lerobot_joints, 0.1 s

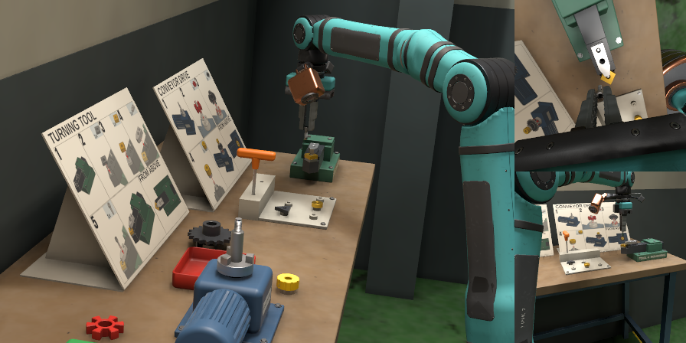R joints 39 11 81 0 88 -131, 608 -448 152, -1 0 -100, -100 -2 1, 12. Camera 85 1523 643, 30 -91 -29, -94 -33 7
{"j1.pos": 39.3, "j2.pos": 10.8, "j3.pos": 81.4, "j4.pos": -0.3, "j5.pos": 88.0, "j6.pos": -130.5, "grip.pos": 10}

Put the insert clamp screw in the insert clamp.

{"j1.pos": 41.0, "j2.pos": 11.7, "j3.pos": 80.4, "j4.pos": -0.9, "j5.pos": 88.1, "j6.pos": -153.2, "grip.pos": 0}
